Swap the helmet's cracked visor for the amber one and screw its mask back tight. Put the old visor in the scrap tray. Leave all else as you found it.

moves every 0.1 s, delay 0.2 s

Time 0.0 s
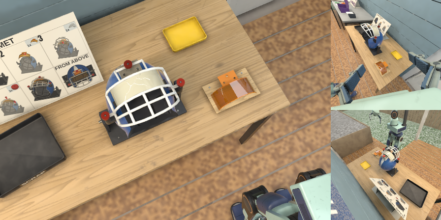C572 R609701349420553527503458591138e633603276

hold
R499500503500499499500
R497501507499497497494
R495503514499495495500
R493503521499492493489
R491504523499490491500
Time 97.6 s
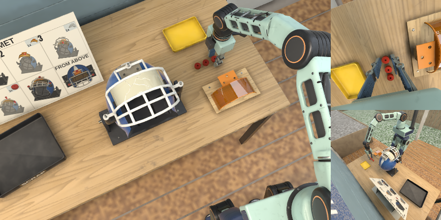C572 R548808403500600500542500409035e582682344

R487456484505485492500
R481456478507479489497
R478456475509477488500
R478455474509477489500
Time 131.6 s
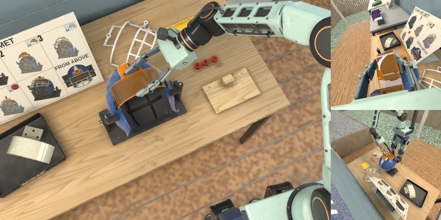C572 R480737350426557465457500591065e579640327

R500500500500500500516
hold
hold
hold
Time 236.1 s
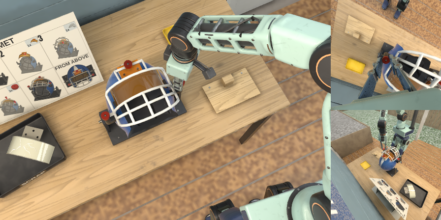C572 R512744352500600500458501409031e570624310

R500500500500443500500
R500500500501441500500
R500500500501441500500
R500500500500441499500
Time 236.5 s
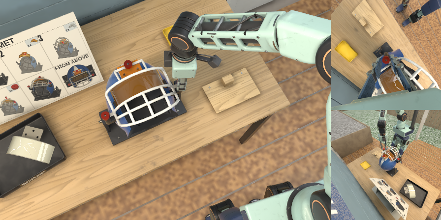C572 R512744352500600500514500401031e574627314

R500500500500441499500e515512516
R500500500500445500468
R500500500500467500500
R500500500500493500500
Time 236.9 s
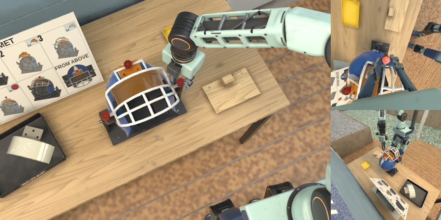C572 R512744352501600500586500449031e580631320

R500500500500524500500
R500501500500547501500
R499501500500558501500
R499501500500559500500
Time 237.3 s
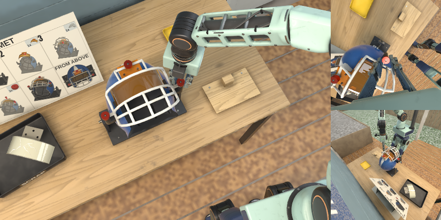C572 R512744352500600500592500461025e581632321

R499501500500559500500
R499501500500559500500
R499501500499559500500e488495489
R499501501499555500510
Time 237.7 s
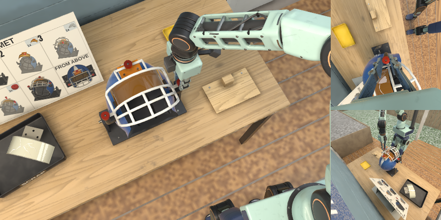C572 R512744352500600501518501402024e573626313

R499501501500532500507
R500501501500506500500
R501500500500476500500
R501499500500453500500
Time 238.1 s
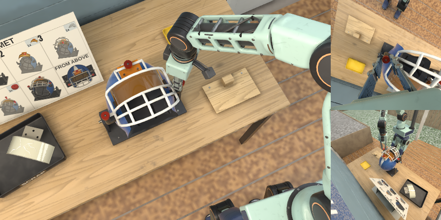C572 R512744352500600501458501409032e570625310

R500500499500443500500
R500500500500440500500
R500500500500440500500
R500500500500441500500e515511516
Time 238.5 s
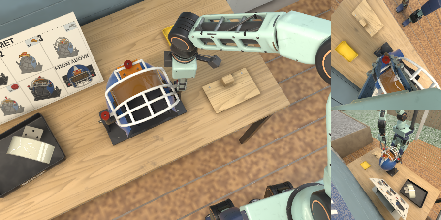C572 R512744352500600500513500401032e574626313

R500500500501442500500
R500500501501446500468
R500500500500466500500
R500500500500493500500
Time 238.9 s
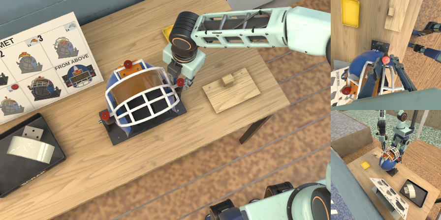C572 R512744352500600500586500448032e580631320

R499500500500524500500
R499501500500548500500
R499501500500558500500e488491488
R499501500500559500500
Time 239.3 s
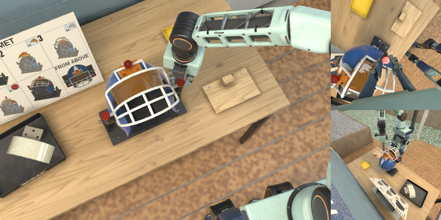C572 R512744352500600500592500461025e581631320

R499501500499559500500
R499501500499559500500
R499501500500559500500
R499501500500556500510
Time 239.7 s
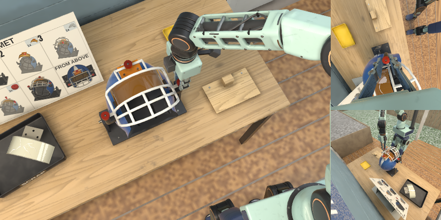C572 R512744352500600500528500404024e575627315

R499501501500533500507
R500501501500506500500
R501500500500476500500
R500499499500453500500
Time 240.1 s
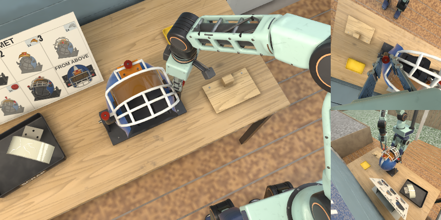C572 R512744352500600500458501409034e570625310

R500500500500442500500
R500500501500441500500e516509515
R500500500501441500500
R500500500501441500500
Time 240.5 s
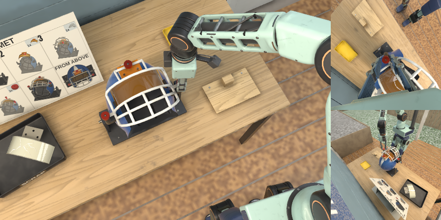C572 R512744352500600500514500401032e574627313

R500500499500441500500
R500500500500446500500
R500500501500466500500
R500500500
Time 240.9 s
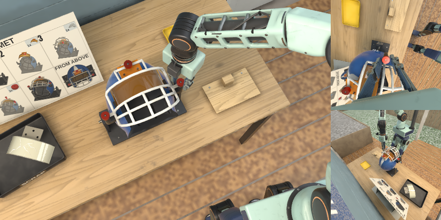C572 R512744352500600500591500458032e582632321

hold
R500500500500500500500
R500500500
hold
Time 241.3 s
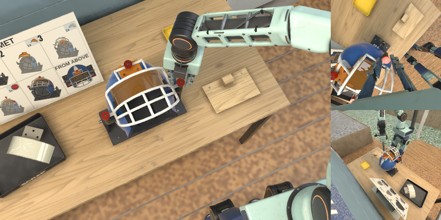C572 R512744352500600500597500477032e582632321

R500500500500501500468
hold
R500500500500506500500
R500500500500526500500e496496496
R500501500500547500500
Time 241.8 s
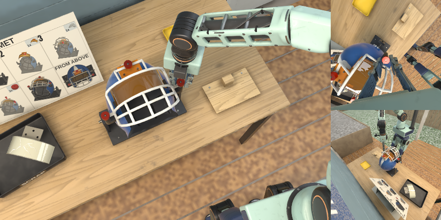C572 R512744352500600500597500476025e582632321

R500501500500557500500
R499501500500559500500
R499501500500560500500
R499501500500560500500
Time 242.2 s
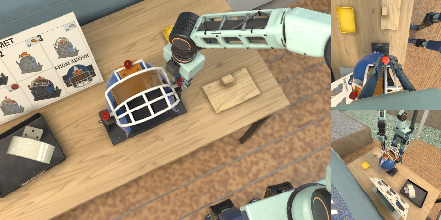C572 R512744352500600500559500419024e579629318

R499501500499559500500
R499501501499554500510
R499501501500533500507
R500500500500507500500e502500501
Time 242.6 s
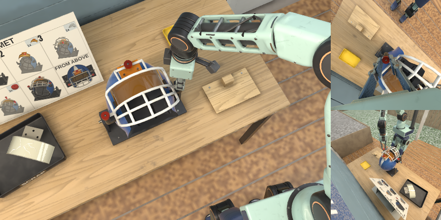C572 R512744352500600500475500403025e572625311

R501499499500476500500
R501500500500452500500
R500501500500443500500
R500500500500441500500
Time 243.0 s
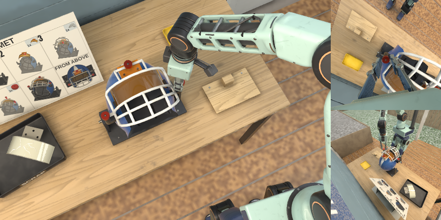C572 R512744352500600501481501402032e572625311

R500500500500440500500
R500500500501440500500
R500500500501441500500
R500500500500446500468
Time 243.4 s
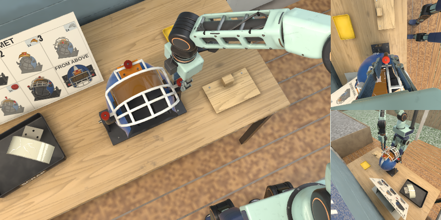C572 R512744352500600500565500424032e577629317

R500500501500467500500e509509510
R500500501500494500500
R500500500500524500500
R500500500500548500500
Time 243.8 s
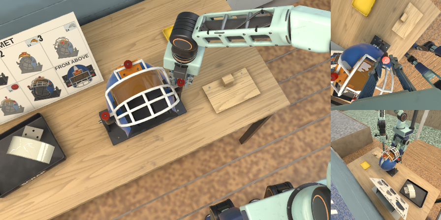C572 R512744352500600500597500475025e582633322

R500500500500558500500
R500500500500559500500
R500500500500559500500
R500501500500560500500e487493489
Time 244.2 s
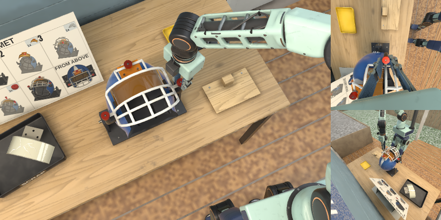C572 R512744352500600500559500419024e578629318

R500501501499559500500
R500501501499555500510
R500500501500533500507
R500500500500507500500
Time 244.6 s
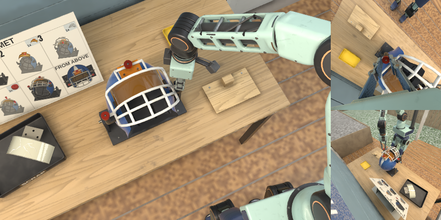C572 R512744352500600500475500403024e573626312

R500500499500476500500
R500500500500452500500
R500500500500442500500
R500500501500440500500
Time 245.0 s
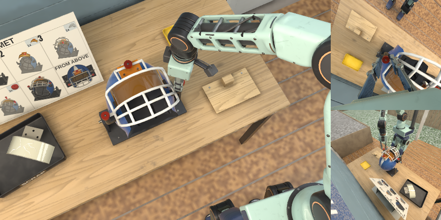C572 R512744352500600501480501402032e572625311

R500500500501441500500
R500500500501441500500
R500500499500441499500e515513516
R500500500500445499468
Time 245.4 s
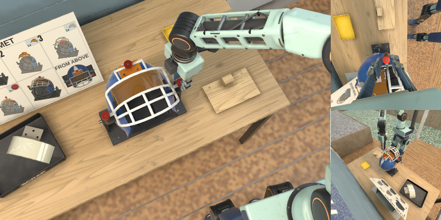C572 R512744352500600501564501423032e577628317

R500501501500467500500
R500500500500494500500
R499500500500524500500
R500500500500548501500
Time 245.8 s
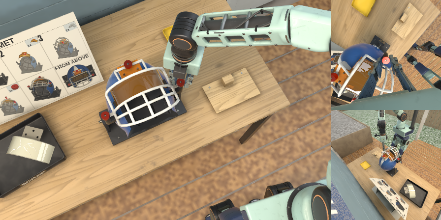C572 R512745352500600500597500475025e582633322

R499500500500558501500
R499500500500559500500
R499500500500559500500
R499500500500559500500
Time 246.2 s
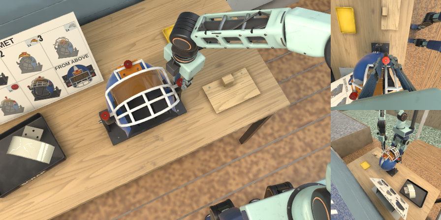C572 R512745352500600500559500419024e579629318

R499500500499559500500e488494489
R499500500499556500510
R499500501500533500507
R500500501500507500500
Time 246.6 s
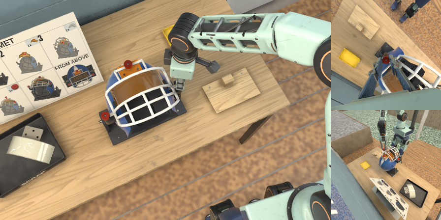C572 R512744352500600500475501403024e572626312

R501500500500476500500
R501500500500452500500
R500501500500443500500
R500500500500441500500
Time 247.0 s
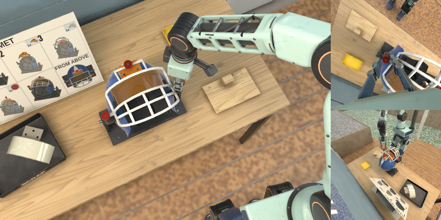C572 R512744352500600501481501402031e571625311

R500500500500441500500
R500500500501441499500e515511515
R500500500501441500500
R500500500500445500468
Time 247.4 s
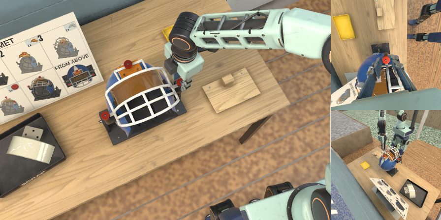C572 R512744352500600500564500423031e577628317

R500500500500467500500
R499500500500493500500
R500500500500524500500
R500500500500548500500
